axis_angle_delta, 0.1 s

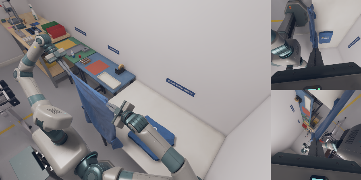R 341 -46 602, 10 92 -39, -88 -11 -47, 3. L 343 360 604, 7 -66 -75, 100 9 1, 3. Base. Camera 69 -485 1276, 50 45 -74, 66 -75 0

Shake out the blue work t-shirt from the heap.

right position: 0.0 0.0 0.0; rotation: -0.66 -0.75 0.07 0.1; gripper: 0.0
left position: 0.0 0.0 0.0; gripper: 0.0
base: 0.0 0.0 0.0
